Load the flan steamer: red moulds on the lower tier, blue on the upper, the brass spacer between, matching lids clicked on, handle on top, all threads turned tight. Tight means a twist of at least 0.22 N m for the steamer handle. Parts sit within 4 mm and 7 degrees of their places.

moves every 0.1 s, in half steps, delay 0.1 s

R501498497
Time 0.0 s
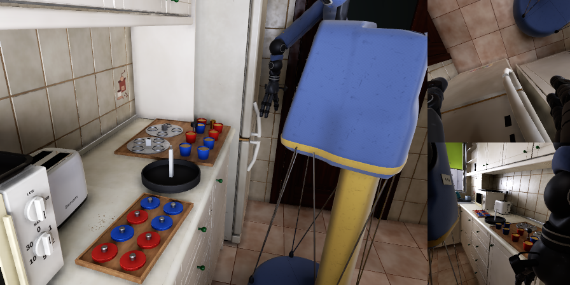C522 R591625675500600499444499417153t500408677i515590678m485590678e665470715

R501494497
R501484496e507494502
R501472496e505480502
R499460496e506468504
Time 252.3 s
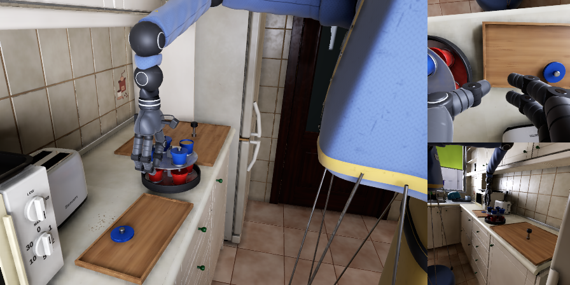C522 R456609443501600500473500404025t500476676i515523678m485522678e496479536

R459530406499474503500e453526415
R460536406501474502500e455526408
R459536406501472502500
R462534411499472503500
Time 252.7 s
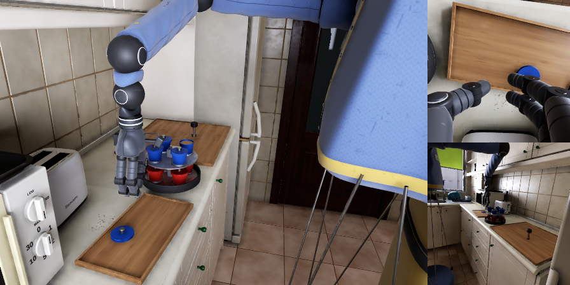C522 R448616427501600500490500400025t500476676i515523678m485522678e487484516

R467532425499476503500
R476532445501482502500
R488528466501488502500
R497520484
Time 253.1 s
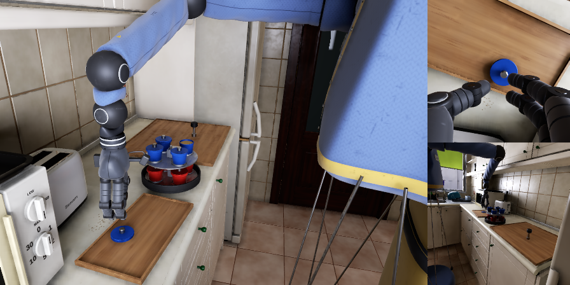C522 R443624414500600500505500400025t500476676i515523678m485523678e482490503

R499506496498498501500
hold
hold
R503498497
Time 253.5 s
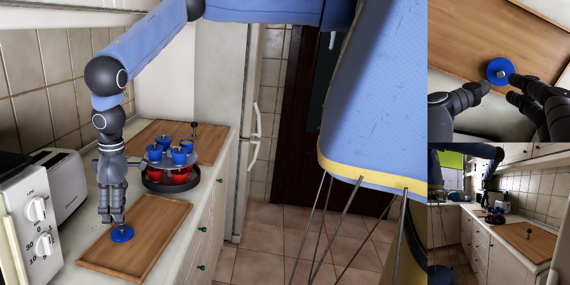C522 R442624414500600500505500400025t500476676i515523678m485523678e482491503

hold
R501500497
R503512497501500502500e495504493
R504524494
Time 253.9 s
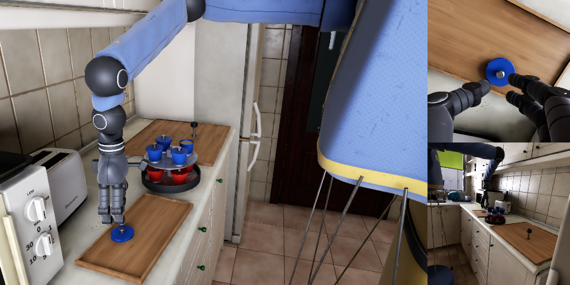C522 R443626414500600500505500400025t500476676i515523678m485523678e482491503

R504534494
R503542497502500499500
R501534497
R501522497
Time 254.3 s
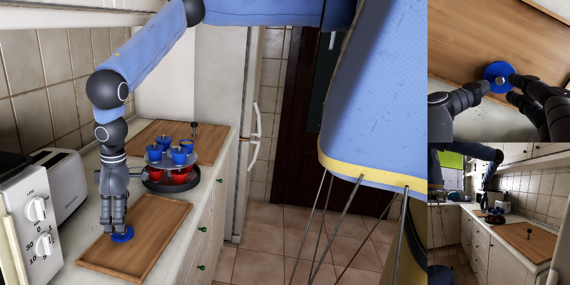C522 R443633414500600500505500400025t500476676i515523678m485523678e481496500

R503510497
hold
hold
Rt500504500i500496500m500496500
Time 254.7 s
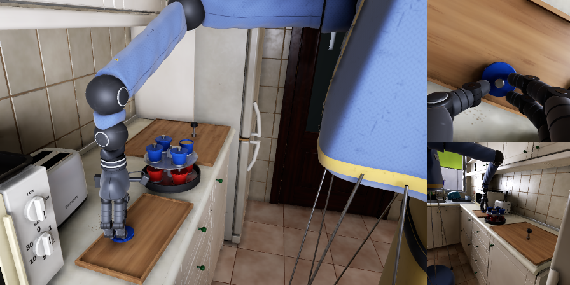C522 R443634413500600500505500400024t500476676i515523678m485522678e481497500

Rt500505500i500495500m500495500
hold
Rt500505500i500495500m500495500
Rt500505500i500495500m500495500
Rt500505500i500495500m500495500
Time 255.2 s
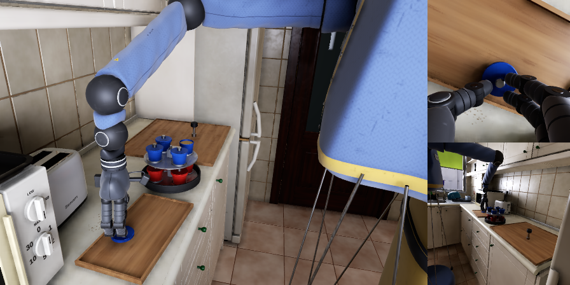C522 R443634414500600501505501400015t500480677i515518678m485517678e481497500

R501502497t500506500i500500499
Rt500504499i500497499m500498499
Rt500508496i500493497m500495497
Rt500511494i500488496m500492496
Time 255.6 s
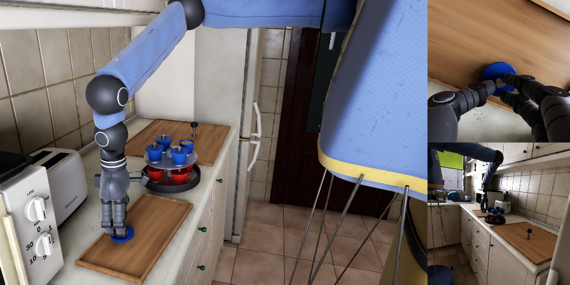C522 R443634414500600501505501400007t500485676i515516678m485512677e481497500

hold
Rt500510495i500488496m500494498
Rt500510496
hold
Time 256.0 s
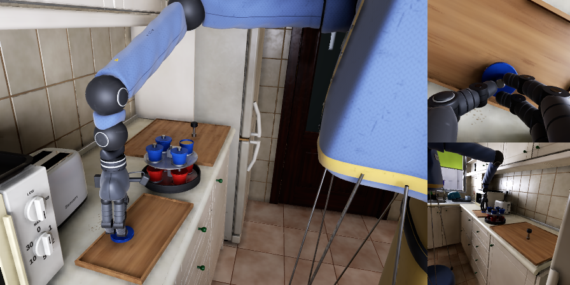C522 R443634413500600500505500400002t500486675i515516677m485505674e481497500

hold
R502482499
R505464507501498502500
R514448533501496502500t500507497i500489496m500502501
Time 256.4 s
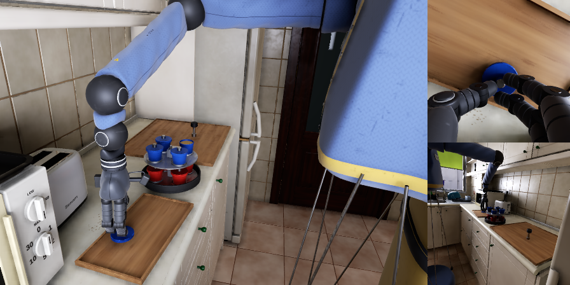C522 R443631414500600500506500400001t500487675i515516678m485504674e482495502

R529446564500494500500t500503499i500492498m500505502
R535442587500492500500e530448585
R538442595499492498500t500504498i500491497m500503501e536442589
R538442597501492497500t500506497m500499500e541444592
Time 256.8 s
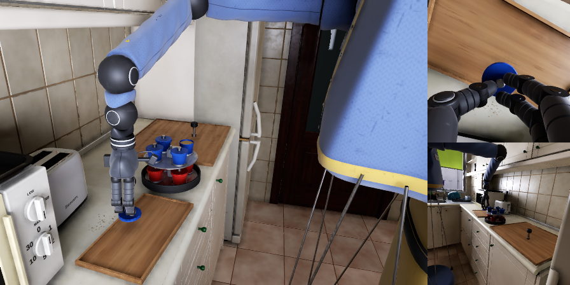C522 R448622427499600500510500401004t500485676i515516678m485507675e487484518

R537442593501492497500t500508497i500490497e545450590
R539446592502492499500t500510496i500489496m500497499e551452590
R537440593502492499500t500511496i500488496m500497499e557448590
R540442594501490497500t500510496i500487495e560452585
